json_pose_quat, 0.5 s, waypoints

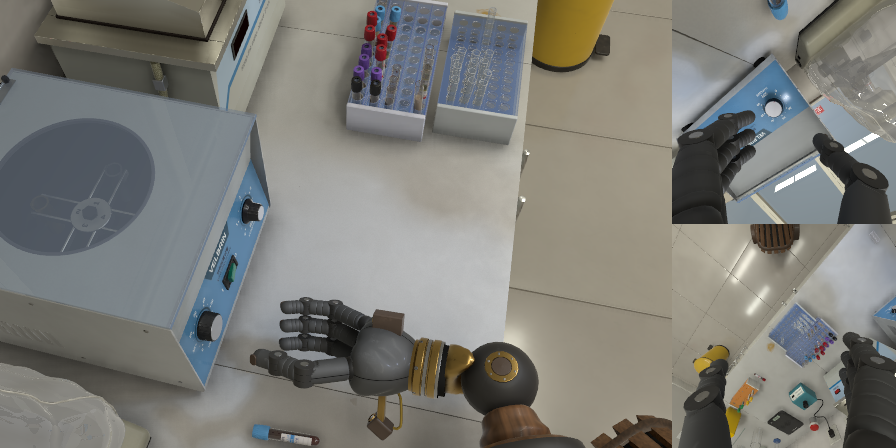R 651 36 452, 0 0 -100, 0 100 0, 126, tips 0 -75 145, 23 74 147, 0 74 147, -23 74 147. L 484 557 115, 71 69 -14, -45 59 67, 66, tips 0 43 145, 23 -41 147, 0 -41 147, -23 -41 147. Camera 223 644 809, 44 -27 -86, -54 -84 -1
{"right": {"position": [0.651, 0.036, 0.452], "rotation": [0.000, 0.000, -1.000, 0.000], "gripper": 0.126, "thumb": [0.000, -0.075, 0.145], "index": [0.023, 0.074, 0.147], "middle": [0.000, 0.074, 0.147], "ring": [-0.023, 0.074, 0.147]}, "left": {"position": [0.484, 0.557, 0.115], "rotation": [0.479, -0.011, 0.754, 0.450], "gripper": 0.066, "thumb": [0.000, 0.043, 0.145], "index": [0.023, -0.041, 0.147], "middle": [0.000, -0.041, 0.147], "ring": [-0.023, -0.041, 0.147]}}

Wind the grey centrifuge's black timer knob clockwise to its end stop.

{"left": {"position": [0.502, 0.567, 0.105], "rotation": [0.482, -0.007, 0.752, 0.450], "gripper": 0.053, "thumb": [0.000, 0.033, 0.145], "index": [0.023, -0.036, 0.147], "middle": [0.000, -0.036, 0.147], "ring": [-0.023, -0.036, 0.147]}}
